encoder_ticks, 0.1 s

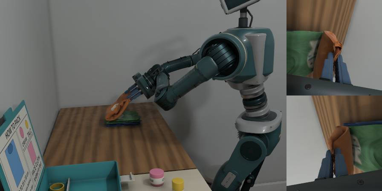R joints 74 27 -91 78 50 -26 -57, 653 -20 147, 65 53 -55, -43 -33 -84, 6. L joints 50 1 -63 79 -14 -106 -5, 581 70 147, 66 52 -54, 43 34 84, 6. Torso joints 427. Base. Camera -339 1463 579, 50 -83 -24, -86 -51 -3
2887,2354,1015,2938,2618,1757,1402,6,2619,2061,1337,2944,1885,847,1994,6,427,0,0,2048

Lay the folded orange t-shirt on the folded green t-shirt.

2850,2371,1038,2955,2552,1777,1431,4,2607,2055,1314,2936,1859,851,2015,4,427,0,0,2048
